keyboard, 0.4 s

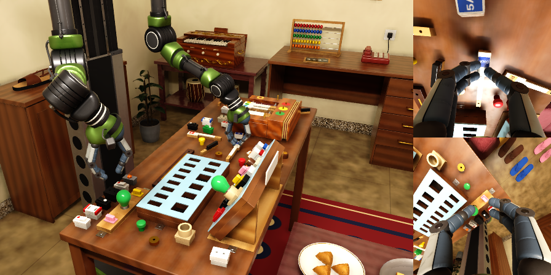R -246 491 782, 0 100 0, -87 0 -49, 24, tips 0 -21 145, 12 20 147, -12 20 147. L 123 669 1283, 0 100 0, 92 0 -39, 6, tips 0 12 145, 12 -11 147, -12 -11 147. Base. Camera 1511, 0 45 89, 100 0 0

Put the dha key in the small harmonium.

L> a1 r6 s1 x6
